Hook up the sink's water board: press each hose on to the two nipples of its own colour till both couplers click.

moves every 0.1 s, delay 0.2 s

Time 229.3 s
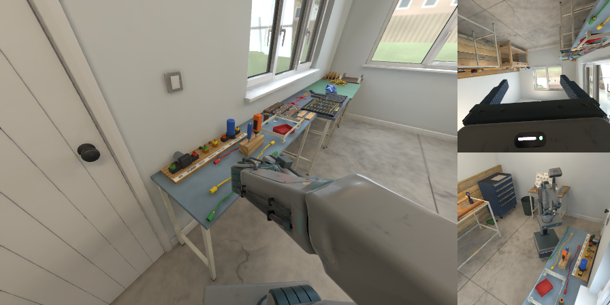C536 R563588350581532549448500585110e540528247

hold
R500499500
R500495500e500495500
R500490500e500489500
R500484500e500483500
R500480500e500480500
R500475500e500478499
R500471500e501478497
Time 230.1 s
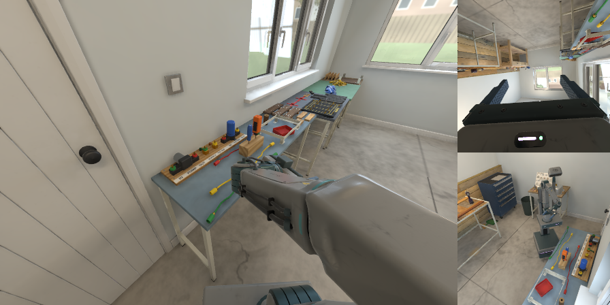C536 R563587350581532549448500585110e540527247

R500474500e500478498
R500477500e500478499
R500479500e500478500
R501478500e500478500
R501478500e500477501
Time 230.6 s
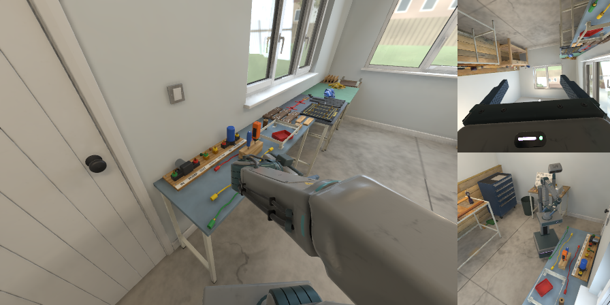C536 R563586350581532549448500585110e540527246

R500478500e500477501
R500477500e500477500
R500478500e500477500
R500477500e500477500
R500477500e500477500
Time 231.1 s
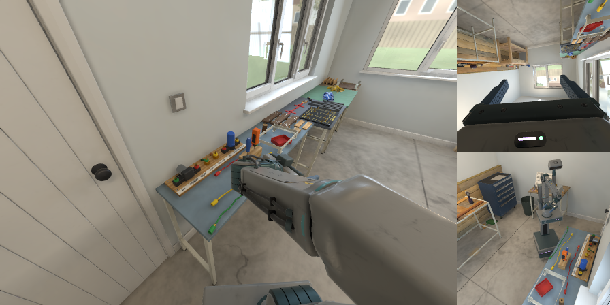C536 R563586350581532549448500585110e540527246

R500477500e500477500
R500478500e500477500
R500478500e500478500
R500478500e500478500
R500478500e500478500
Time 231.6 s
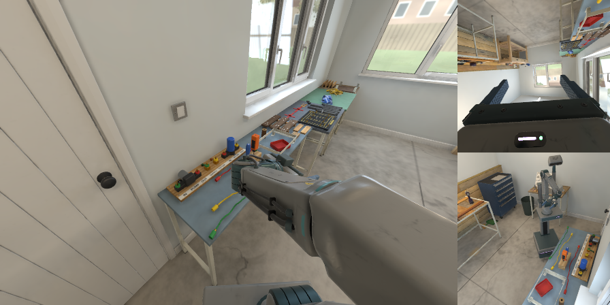C536 R563586350581532549448500585110e540527246

R500478500e500478500
R500478500e500478500
R500478500e500478500
R500479500e500478501
R500479500e500478501
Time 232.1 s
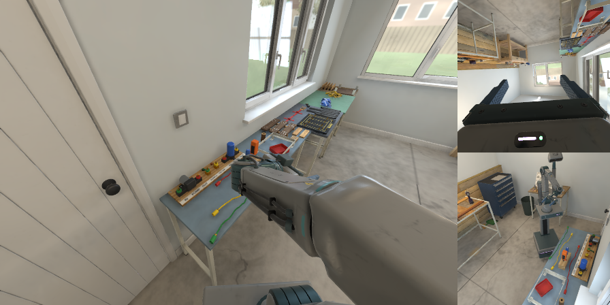C536 R563586350581532549448500585110e540527246

R501482500e499477503
R501487500e499480504
R500493500e500488503
hold
hold
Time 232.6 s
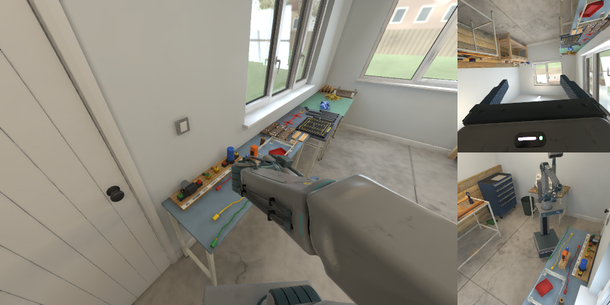C536 R563588350581532549448500585110e540527247

hold
hold
hold
B500500495
B501500485
B502500471
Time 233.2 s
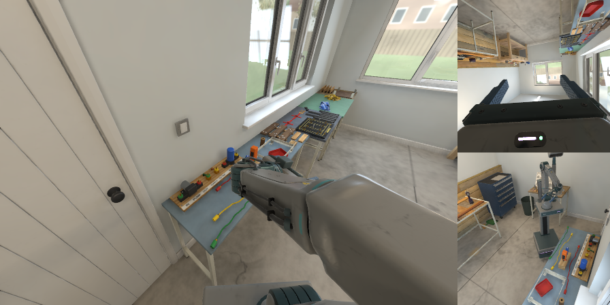C536 R563588350581531549448500585110e540528247

R501500501 B503500457
B504500446
R501500500 B504500437
B505500430
B505500423
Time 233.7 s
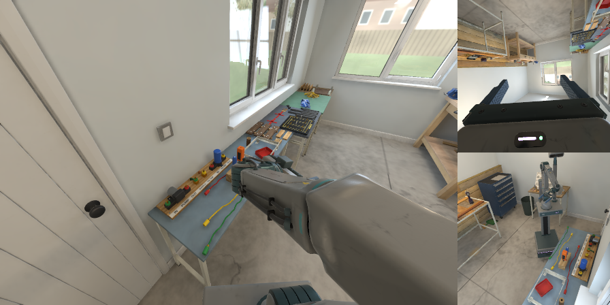C536 R563588350581531549448500585110e540528247

R501499500 B506500417
B505499414
B506499413
B506499414
B506499417
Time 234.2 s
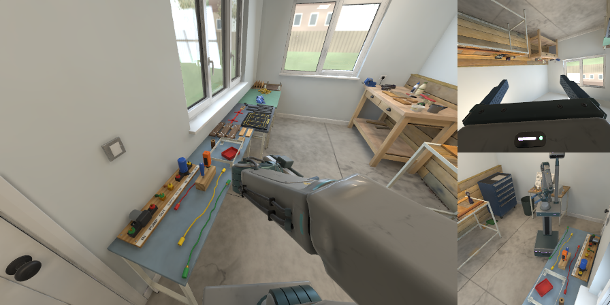C536 R563588350581532549448500585110e540528247

B505499422
B504500430
R500500499 B504500439
B503500449
B503500459
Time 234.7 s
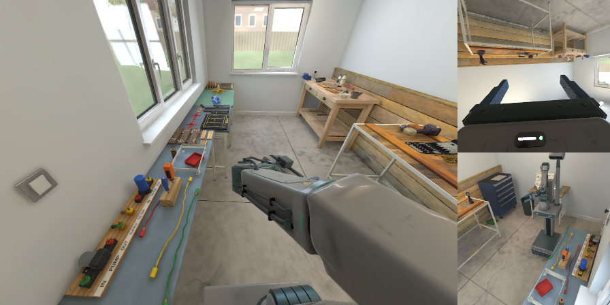C536 R563588350581532549448500585110e540528247

B502500471
R499500500 B501500484
B503500495
B511500501
B523500502
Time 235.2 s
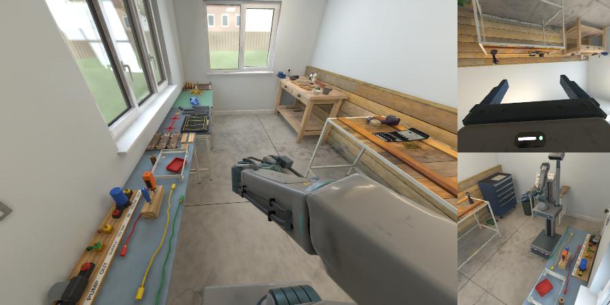C536 R563588350581532549448500585110e540528247

B536500501
B547500501
B556500501
B563500501
R500500501 B569500501
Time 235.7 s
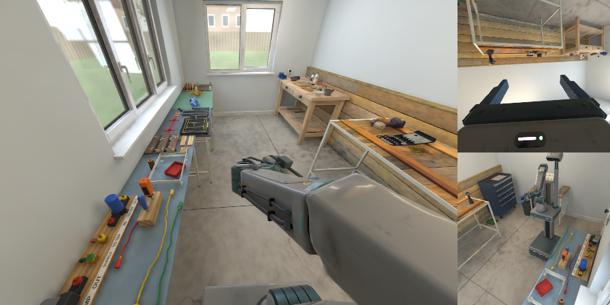C536 R563588350581531550448500585110e540528247

B572500501
B572500501
B569500501
B565500500
B558500500
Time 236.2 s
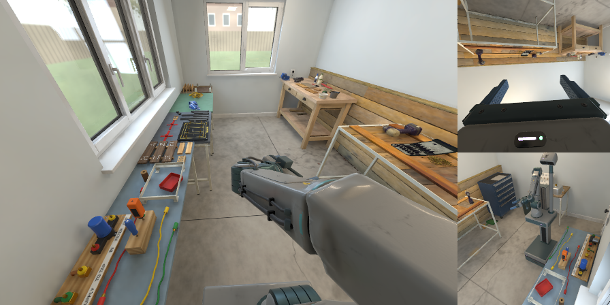C536 R563588350581532549448500585110e540528247

B550500500
B539500501
B527500500
B514500500
B505500502
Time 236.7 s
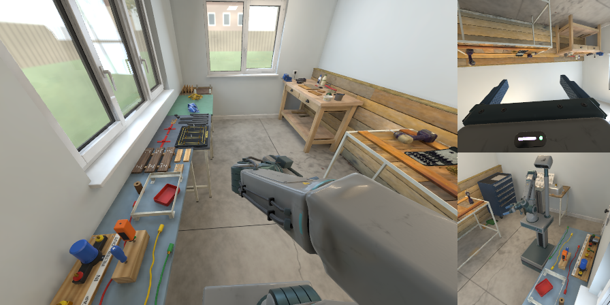C536 R563588350581532549448500585110e540528246

B501500507
B502500516
B504500525
R499500501 B507500533
B509500541
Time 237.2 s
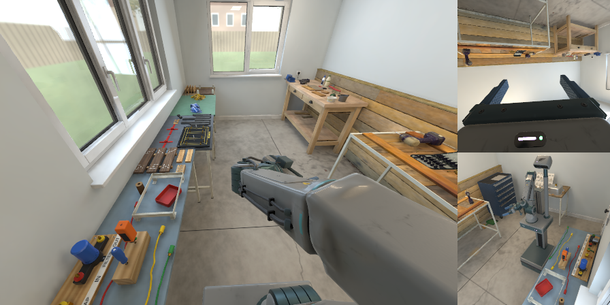C536 R563588350581532549448500585110e540528247

B510500548
B511500555
B512501561
B513501568
B514501574
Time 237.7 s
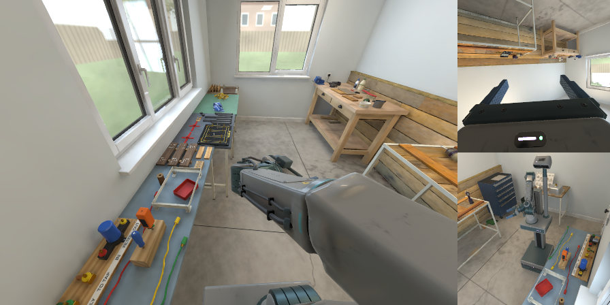C536 R563588350581531549448500585110e540528247

R499500500 B515501578
B517501582
B517501586
B518501589
B518502592
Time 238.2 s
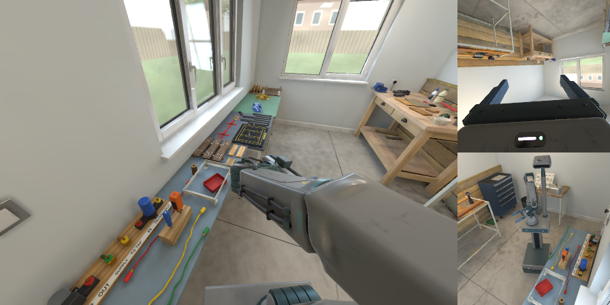C536 R563588350581532549448500585110e540528247

B518502593
B518502594
B518502592
B518502591
B518502589
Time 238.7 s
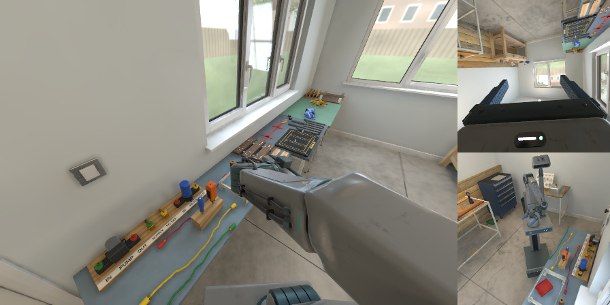C536 R563588350581531549448500585110e540528247

B517502587
B517502583
B516502579
B515501574
B514501569
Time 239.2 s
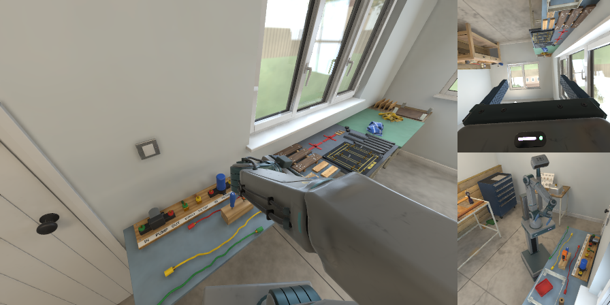C536 R563588350581531549448500585110e540528247

B512501563
B511501557
B510501550
R501500499 B509501544
R501500500 B507501536
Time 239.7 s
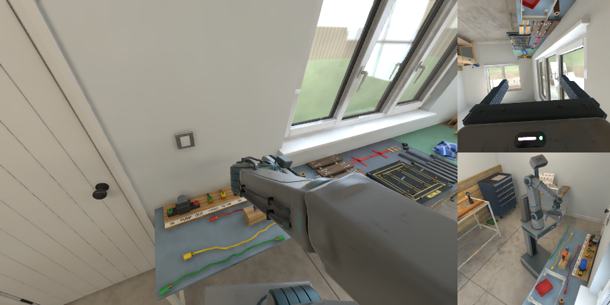C536 R563588350581531549448500585110e540528247

B505501528
B504501520
B502501512
R501500500
hold
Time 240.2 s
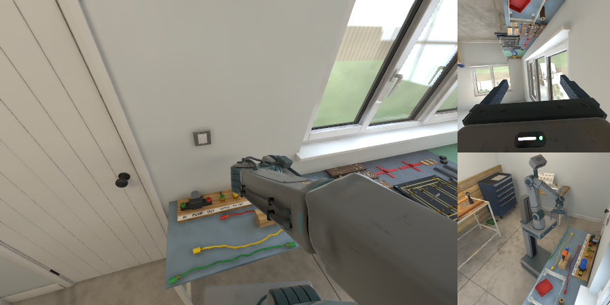C536 R563588350581532549448500585110e540528247

hold
hold
B500500500
R500501500500500501500
R500505501500502503500
R499512503501504507500
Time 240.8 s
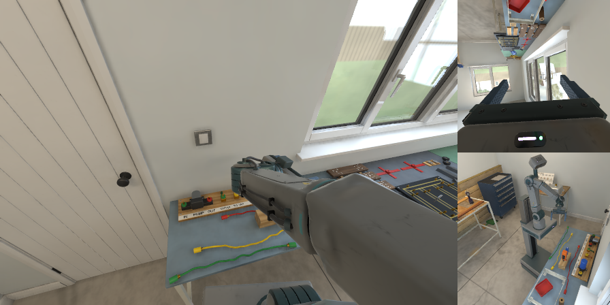C536 R563588350581532549448500585110e540528247

R498520505502507511500
R496527505502509515500
R494534506502512519500
R491541506503516523500
R488547506504521525500
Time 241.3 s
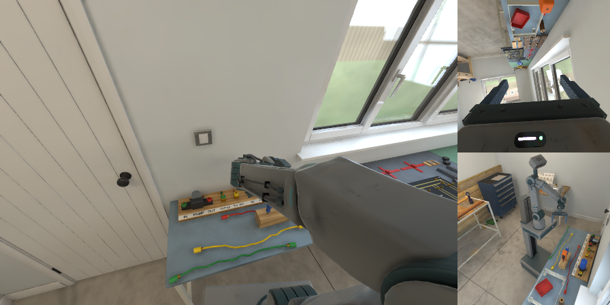C536 R561598352579547541461487591110e539526256

R484551506505525527500
R479554506505529528500
R475557505505534529500
R470558505504538529500
R466558506504543528500
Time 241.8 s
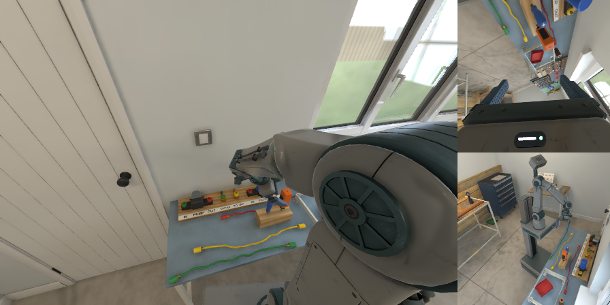C536 R553624355562577513514472595110e538526279

R462557508503546526500
R460556510501550523500e507520560
R459553513500552521500
R459550516498554519500
R460547519496554516500
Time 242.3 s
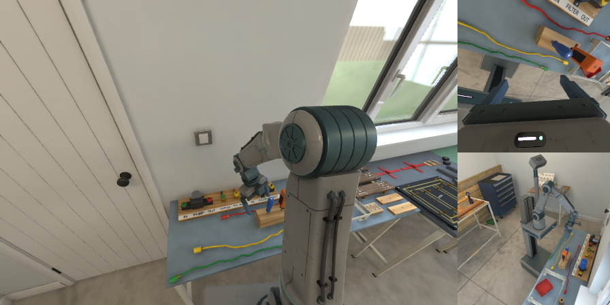C536 R534652359522596483586490550110e539535308

R463545521494554514500
R467543524492552512500
R471540524491550510500
R475538525490547508500
R480535524490544506500
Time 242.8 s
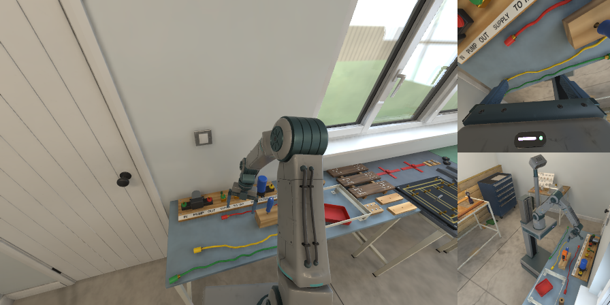C536 R516674370478594473592510462110e543551332

R485532523490539505500e514531527
R489528520490534504500
R492524518491529504500
R494520514493523503500
R496515510495518502500
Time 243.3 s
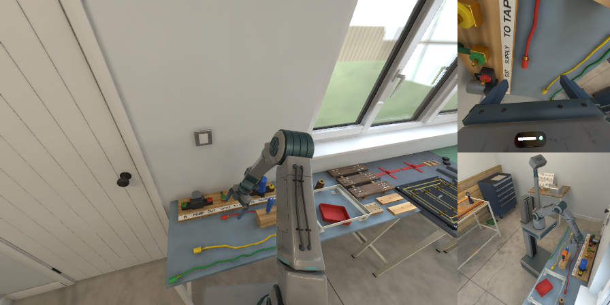C536 R509690381454586479548504412110e548567346

R498509506497511501500
R500504503498506501500
hold
R500500500500500500500
hold
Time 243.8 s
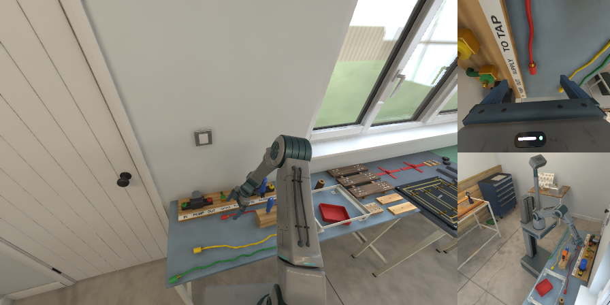C536 R508695384449584483531500405110e551571348

hold
R494509498500499500460
R488517497500499500460
R483525496500499500460
R483526496500500500476
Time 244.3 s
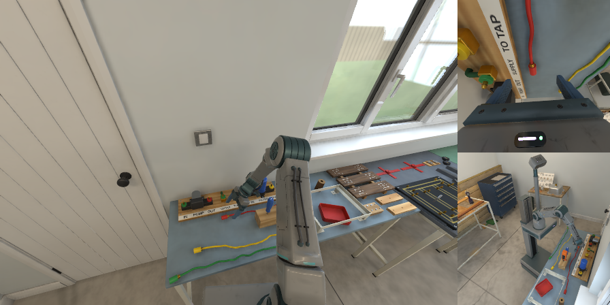C536 R506698383449584483532500405070e549574350

R486525496
R490522498
R494519498
R496517498
R498511499
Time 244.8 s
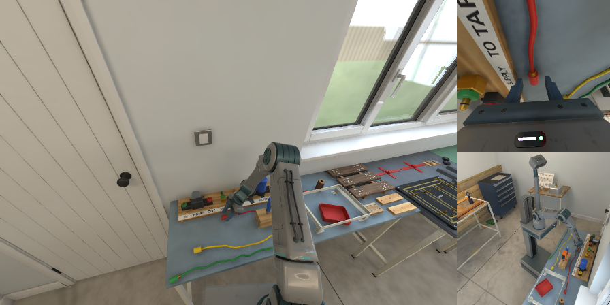C536 R500710382449584483532500405046e547583355

R499504500
R499504500501500500460
R499504500501500500460
R499504502501500500471
hold
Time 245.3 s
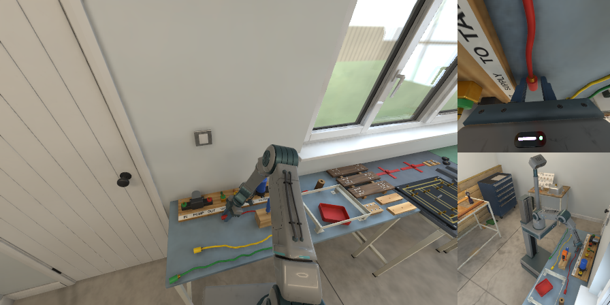C536 R499712382449584483532500405021e547584356

hold
hold
R499500502503498498500
R500496502507495496500
R501489501511492495500
R503483499512491494500
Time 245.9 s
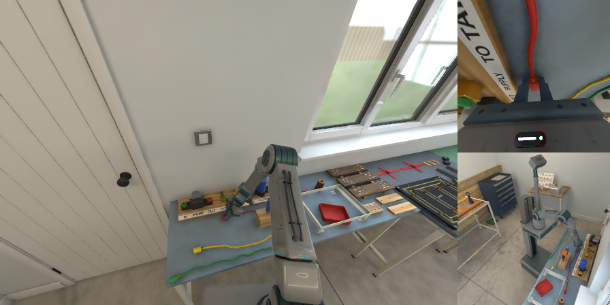C536 R499711381452586484535503406021e546583355

R504480499514490493500
R504480500514489492500
R504480500514489492500
R504480500514489492500
R502482500515488492500
